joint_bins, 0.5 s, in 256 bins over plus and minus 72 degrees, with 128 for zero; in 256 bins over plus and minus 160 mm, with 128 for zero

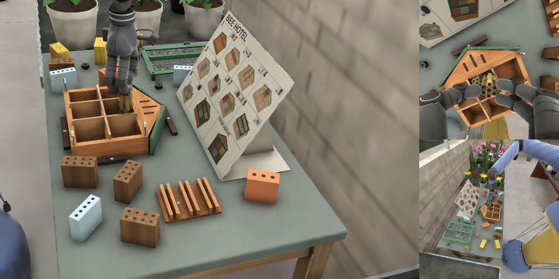R joints 96 63 -120 118 -67 -10 -90, 592 -416 143, 1 0 -100, -62 -79 -1, 25, tips 0 -26 159, 15 22 160, -15 22 160. Torso joints 909. Base. Camera 281 -1409 754, 40 69 -60, 89 -45 7

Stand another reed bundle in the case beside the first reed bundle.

126 127 128 127 129 127 128 17 128 128 128 128 128 128 128 128 128 128 128 128 128
